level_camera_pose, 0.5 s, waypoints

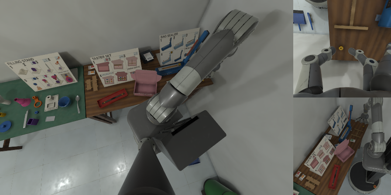R 543 770 537, -1 100 -1, -27 1 96, 38, tips 0 -31 176, 30 124 158, 0 30 178, -30 122 159. Camera 913, 0 93 36, 100 0 0
R636693384499600499473501596038t500500500i500500500m500500500r500500500

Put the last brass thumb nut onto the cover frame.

R648713387500600500473500596038i500501499r500504496
